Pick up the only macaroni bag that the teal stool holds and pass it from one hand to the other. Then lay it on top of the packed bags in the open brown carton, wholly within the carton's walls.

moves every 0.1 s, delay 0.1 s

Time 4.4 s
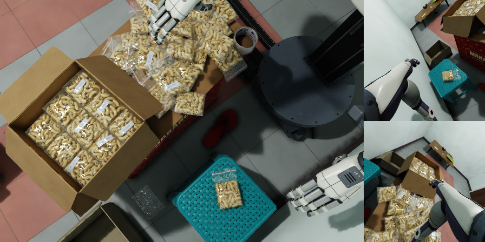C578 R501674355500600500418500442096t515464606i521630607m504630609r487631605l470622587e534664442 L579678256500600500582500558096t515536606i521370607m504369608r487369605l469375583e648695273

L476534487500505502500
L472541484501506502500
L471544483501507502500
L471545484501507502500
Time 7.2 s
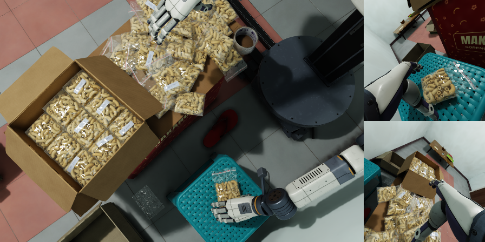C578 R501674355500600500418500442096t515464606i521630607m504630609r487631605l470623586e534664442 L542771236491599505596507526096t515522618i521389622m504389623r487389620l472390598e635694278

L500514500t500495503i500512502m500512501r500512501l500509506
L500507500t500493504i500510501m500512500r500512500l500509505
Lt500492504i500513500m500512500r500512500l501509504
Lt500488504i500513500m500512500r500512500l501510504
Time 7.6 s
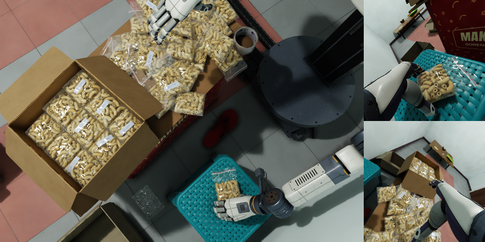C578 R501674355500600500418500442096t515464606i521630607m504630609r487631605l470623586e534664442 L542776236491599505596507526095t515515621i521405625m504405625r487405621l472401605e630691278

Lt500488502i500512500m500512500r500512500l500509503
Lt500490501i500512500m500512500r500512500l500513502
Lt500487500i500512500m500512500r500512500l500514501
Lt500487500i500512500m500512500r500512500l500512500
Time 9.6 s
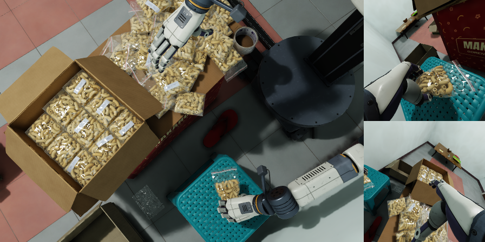C578 R502676335510599490421502439096t515464606i521630607m504630609r487631605l470623586e531669427 L541759238490599507595507532042t515482625i521425626m504425625r487426621l472424610e638696279

R502510445489496491500 L486443515509488503500t500496499i500501499e506500496
R502511445488496491500 L483445518509487503500t500496499i500502499e499498498
R502512445488496491500 L481446520509486503500e495495495
R502514446489497491500 L478449523510486504500i500503500m500501500e490494496
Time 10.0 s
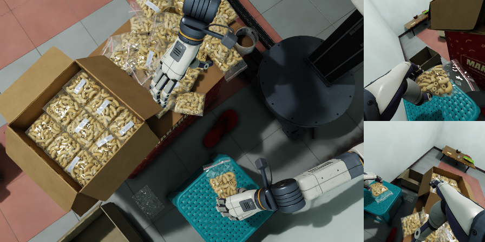C578 R503680313523594476424502435096t515464606i521630607m504630609r487631605l470623586e532674412 L535737244484597516588506548040t515480624i521424625m504425625r487425622l472424610e641696278

R502514446489497492500 L477451525510487504500i500501500r500504500l500504500e487491494
R502516446489497492500 L475453527509487503500e484488492
R502516448490497493500 L474456527508488503500r500504500e482485488
R502515454492498494500 L476462526507490502500e481485490
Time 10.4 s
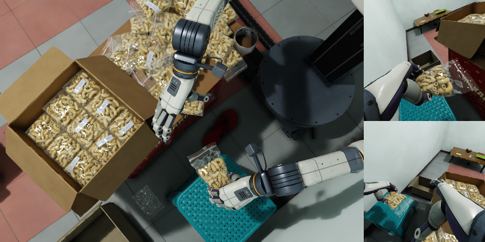C578 R504686291535587465428501431096t515464606i521630607m504630609r487631605l470623586e535677397 L526718254476594524577503563040t515480624i521424625m504425626r487428622l472427610e637693276

R502513462493499495500 L479470522506492502500e482486492
R501510474495499497500 L485479516504495501500e487489495
R500506484497500498500 L491487510503497501500e492492495
L496494505
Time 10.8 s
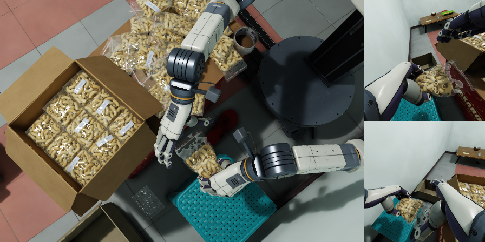C578 R505690277541581459430500429096t515464606i521630607m504630609r487631605l470623586e538677385 L518707262472592528571500571040t515480624i521424625m504425626r487429622l472428610e630688273

R500501498
hold
hold
hold
B500496507
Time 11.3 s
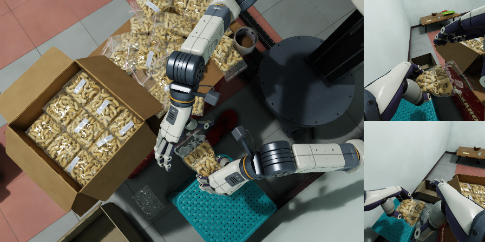C578 R505690276541581458429500429096t515464606i521630607m504630609r487631605l470623586e539677384 L518706263471591529570500571040t515480624i521424625m504425626r487429622l472428610e629687272

B500486522
B500475540
B499466554
B498461562
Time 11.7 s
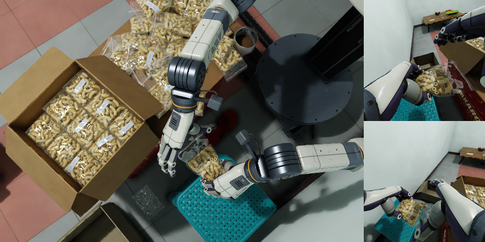C578 R508691272544581461433500425096t515464606i521630607m504630609r487631605l470623586e535677381 L522706260469591527566500575040t515480624i521424625m504425626r487429622l472428610e632687275

B497461562
B495468553
B495478538
B498489519
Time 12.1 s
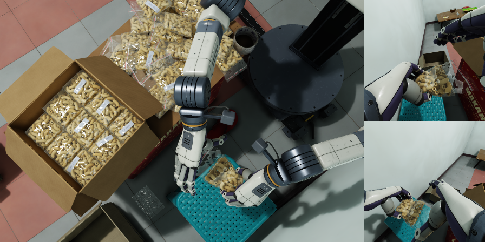C578 R518691263550581469447500415096t515464606i521630607m504630609r487631605l470623586e527677375 L534706253465591521552500585040t515480624i521424625m504425626r487429622l472428610e641687287

hold
hold
hold
hold
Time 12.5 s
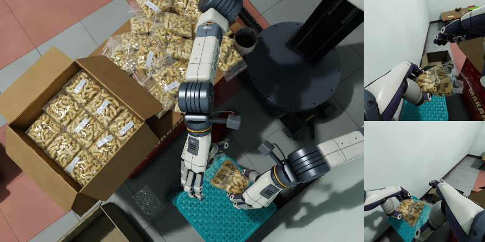C578 R521691261551581471450500413096t515464606i521630607m504630609r487631605l470623586e526677374 L537707252465591520549500587040t515480624i521424625m504425626r487429622l472428610e642687289

hold
hold
hold
hold
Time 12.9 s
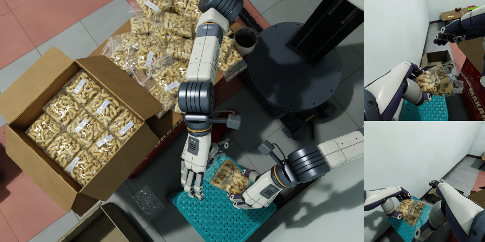C578 R521691261551581471450500413096t515464606i521630607m504630609r487631605l470623586e526677374 L537706252465591520549500587040t515480624i521424625m504425626r487429622l472428610e642687289

R504507498t500505506i500490508m500490508r500489508l502491509
R509514496t500512510i500487510m500488510r500487510l502488511
R514523493i500487510m500488510r500487510l502488511
R516526492t500510506i500488508m500488508r500488508l500489508
R516527492i500488507m500487507r500488507l500486508
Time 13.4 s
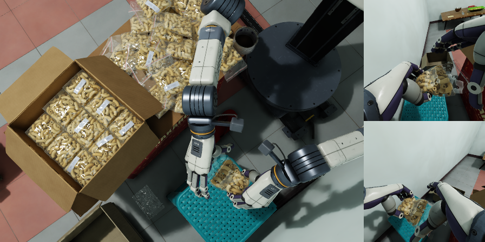C578 R524695260551581471450500413096t515473615i521618616m504619618r487619614l472610598e528679373 L537706252465591520549500587040t515480624i521424625m504425626r487429622l472428610e642687289

R516525493t500504502i500488506m500487505r500488505
R511518494t500503502i500489505m500488503r500488503l500493504
R508513496t500505503i500490503m500489501r500490501l500499501
Rt500508504i500492501m500487500r500487500l500493503
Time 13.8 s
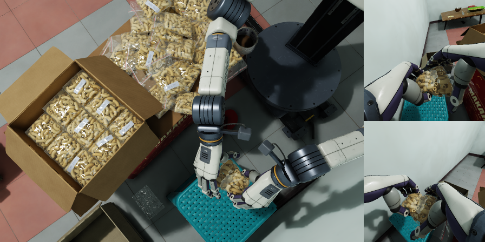C578 R530705257551581471450500413096t515480619i521605624m504604625r487604621l472597606e533682372 L537706252465591520549500587040t515480624i521424625m504425626r487429622l472428610e642687289

Rt500509504i500488500m500488500r500488500l501491503
R500500500t500511503i500490499m500488500r500488500l500489502
Rt500510502i500489500m500488500r500488500l500487501
Rt500509501i500488500m500488500r500488500l500488500
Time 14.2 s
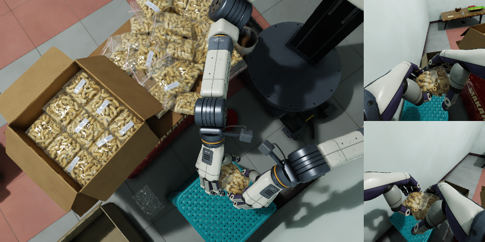C578 R531706256551581471450500413085t515489623i521590625m504589625r488589621l473587609e534682372 L537706252465591520549500587040t514480624i521424625m504425626r487429622l472428610e642687289

Rt500515501i500487500m500488500r500488500l500488500
Rt500514501i500488500m500488500r500489500l500496500
Rt500513500i500488500m500495500r500495500l500496500
Rt500511500i500495500m500496500r500496500
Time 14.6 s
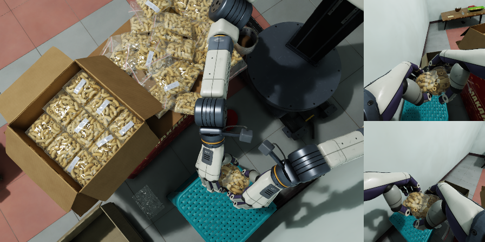C578 R531706256551581470450500413058t515503625i521579626m504574625r488574622l472574609e534682372 L537706252465591520549500587040t514480624i521425625m504425626r487429622l472428610e642687289

Rt500511500i500494500
Rt500512500i500495500
Rt500513500
Rt500503499i500496499m500497499r500494500l500494500 Lt501503501i500496501m500496500r500495501l500495500
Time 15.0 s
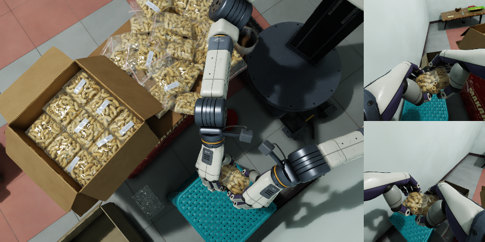C578 R531706256551581470450500413043t515514625i521574626m504570626r488571622l472572609e534682372 L537706252465591520549500587039t514479624i521425625m504425626r487429622l472428610e642687289

Rt500502500i500495499m500496500r500492500l500492500 Lt500518501i500482501m500482501r500481502l500482498
Rt500502500i500494499m500495500r500492500 Lt500531499i500474500m500475501r500466499l500475495
Lt500530497i500474497m500474499r501475499l500477494
Li500484497m500482498r501481497l501485494
